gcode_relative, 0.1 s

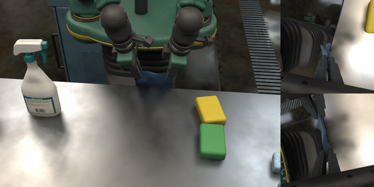R 326 20 59, -28 20 -94, 96 2 -28, 7. L 325 127 58, -27 -16 -95, 96 2 -28, 6. Base. Camera 1203 131 786, -73 -9 -68, -11 99 -1

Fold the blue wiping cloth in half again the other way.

T1 G91 G1 X14.9 Y4.2 Z-3.0 A0.1 B0.7 C0.0 S7.7
T2 G91 G1 X15.1 Y4.1 Z-3.0 A0.0 B0.8 C-0.1 S7.5
